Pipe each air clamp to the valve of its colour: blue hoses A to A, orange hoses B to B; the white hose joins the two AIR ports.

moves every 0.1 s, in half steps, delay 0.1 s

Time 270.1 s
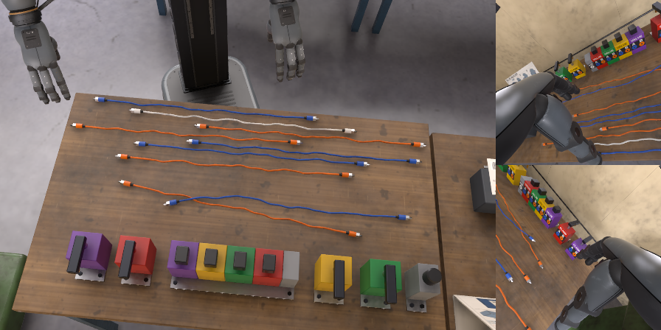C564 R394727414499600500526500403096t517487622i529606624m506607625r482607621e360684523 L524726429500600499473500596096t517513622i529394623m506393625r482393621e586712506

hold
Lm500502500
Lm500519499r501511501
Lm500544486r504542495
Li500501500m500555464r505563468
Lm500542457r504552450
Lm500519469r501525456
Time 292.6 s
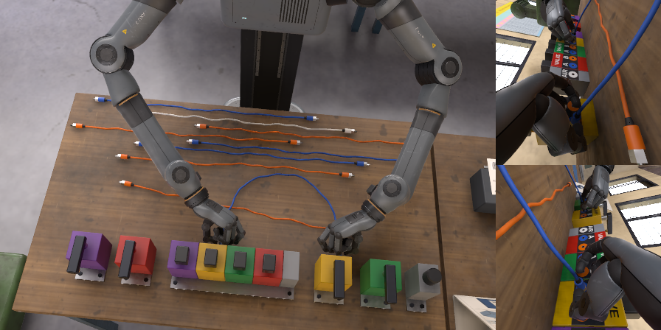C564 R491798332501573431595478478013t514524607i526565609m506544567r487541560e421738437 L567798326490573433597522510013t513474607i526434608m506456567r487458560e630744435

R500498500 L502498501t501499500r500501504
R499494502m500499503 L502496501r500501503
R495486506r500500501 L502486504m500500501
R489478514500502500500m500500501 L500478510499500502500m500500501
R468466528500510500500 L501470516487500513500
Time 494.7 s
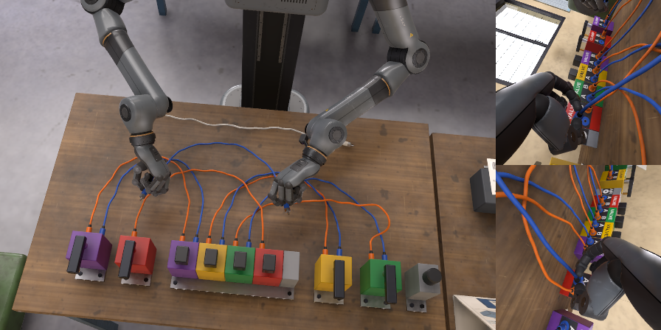C564 R440786361457567439587512453001t515533607i525556610m506545564r486543556e408738482 L532786352490571431584543533001t515466607i525443610m506455563r487458557e620758455

R525498416505470504500 L497500419495532506500
R518500448503484500500 L502500448498516503500
R508500481 L500502480
R501498498500498500500 Lt505487494i499515490r500499499
Rt504513494i499485490m500500499 Lt504491497i499511493m500500499
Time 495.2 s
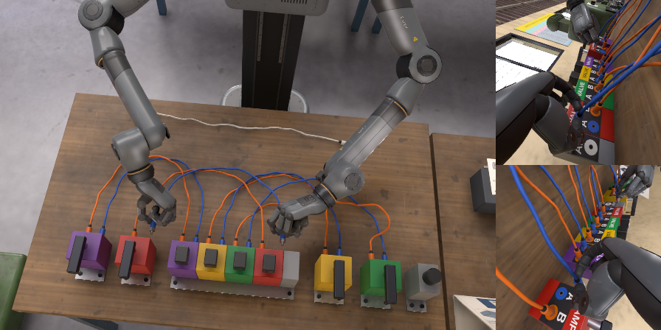C564 R446787342470568433595517475001t515533607i525556610m506545564r486543556e413730461 L529787335470568434587548509001t515466607i525443610m506455563r487458557e617742436

Rt503509497i499489493r500501499 Lt504493498i499510494
Rt503507498i499491494r500501500
Lt503492497m500500501
R502500501
R500502500
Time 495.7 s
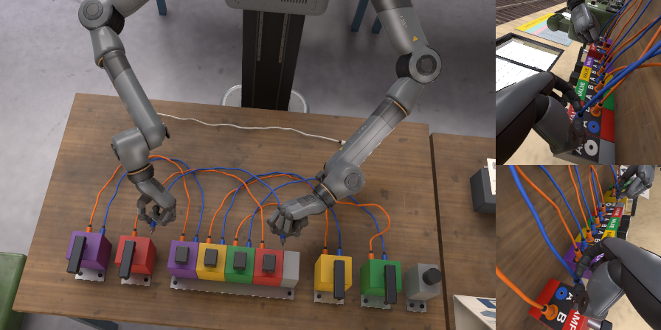C564 R446787342470568433595517475001t516532607i525556610m506545563r486543556e413730461 L529787335470569434587548509001t517467608i525444610m506455562r486457556e617742436

R501502498
R501500498
hold
hold
R496510502503498500500 L497510500502502501500
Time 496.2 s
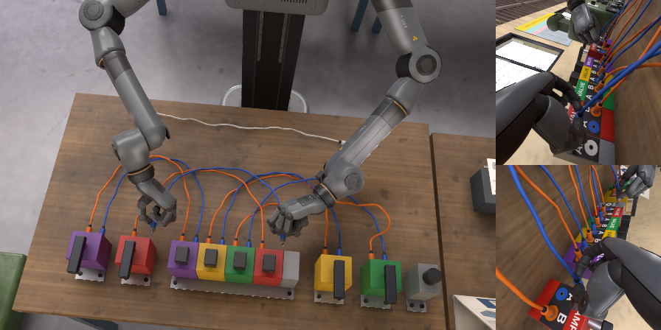C564 R447787342470568433595517475001t516532607i525556610m506545563r486544556e414730461 L529787335470569434587548509001t517467608i525444610m506455563r486457556e617742436

R490520503507496501500 L493522499503504500500
R487530500510494500500 L490532497506506499500
R485536496511494499500 L488536493506506499500
R486534492508494499500 L489534489506506499500
R490526487506496499500 L491526485
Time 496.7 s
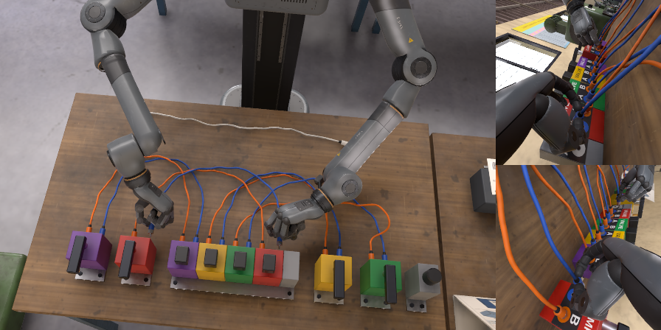C564 R444793342473573437596518480001t516532607i525556610m506545563r486544556e415730458 L527793334467571437588547507001t517467608i525444610m506455563r486457556e613742433

R493512487 L494514485
R497502488 L497504488
R497498490494498501500 L499498489492498501500
R499498492490496500500 L499500492489496501500
R499498494492496501500t502509497i499490494r500499500 L502502494492498501500t502491496i499510493
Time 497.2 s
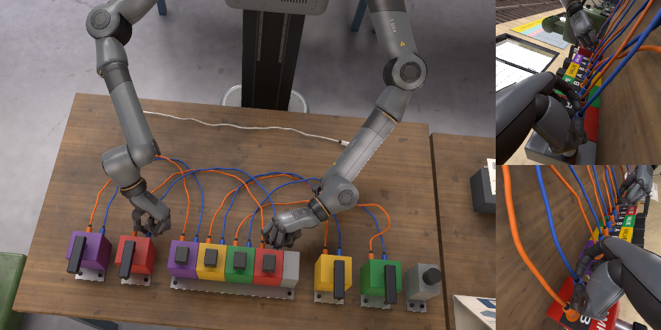C564 R442797339475574437597518482001t517532607i525556609m506545563r486544556e419732455 L525797331466570437588548506002t517467608i525444610m506455563r486457556e607743431

Ri499490494
Rt503511495i499489492 Lt502489495i499512492
Rt503513494i499487491 Lt502487494i499513491
R501500496t504518491i499483488m500500501 Lt503482492i499517488r500500501
R501502493500496500500t505527484i498476480r500500501 L501498493t505473485i498524480m500500501
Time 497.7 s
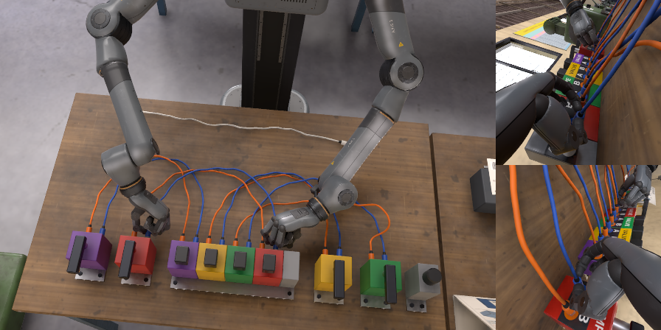C564 R442797338475571434597518483002t517532608i525556609m506545563r486543556e418732456 L525797331466568435587548505002t517467607i525444609m506455563r486457556e606745432

R502502491500492500500t507532479i498472474 L499498492500498500500t507469479i498528474
R503502487 L498498486t507468479i498528473
R504502482t508532479i498472473 L498500483t507468478i498529472
Rr500500499 L498500483m500500499
R505502484498498499500i498471473
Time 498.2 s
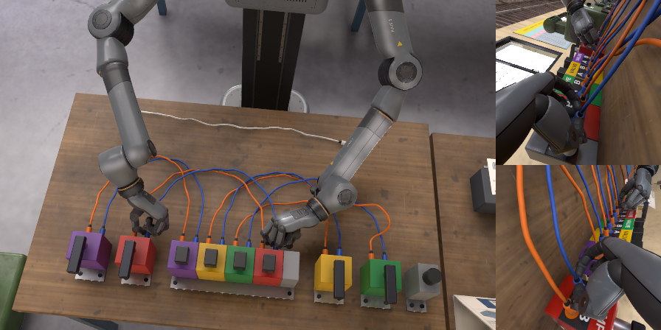C564 R442797338477571433597518486001t516532607i525556609m506545564r486543557e420733454 L525797330467568434587548506001t517467607i525443610m506455564r486457557e605745432

R506502482
hold
R505502486
hold
R507502485502500501500
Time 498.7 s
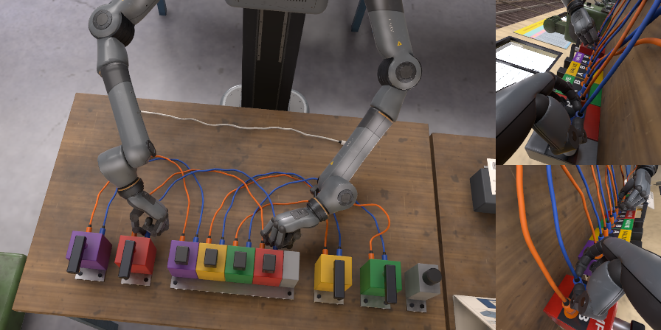C564 R442797338478571433598517487001t516533607i525556609m506545564r486543556e420733454 L525797330467568434587548506001t517467607i525443610m506455563r486457557e605745432

R505504484501504508500 L499500482501500508500
R506506479501506516500 L500500480501500516500
R507506475499504512500 L500504477500500513500
R506504469499502504500 L498504470
R506504466 L497502468i498529474r500500499
